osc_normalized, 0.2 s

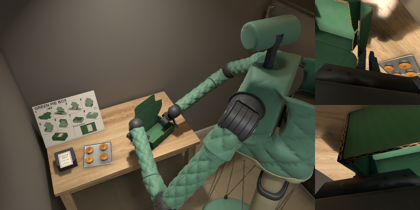R 682 -148 24, 50 -8 -86, 16 99 0, 9. L 719 139 119, 31 -24 -92, 22 96 -18, 10. Base. Camera -87 1062 1466, 42 -62 -66, -85 -53 -3

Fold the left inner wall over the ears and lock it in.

[0.000, -0.003, 0.000, 0.000, 0.000, 0.000, 0.88, -0.006, -0.142, 0.023, -0.004, -0.056, 0.010, 0.50, 0.000, 0.001, 0.002]
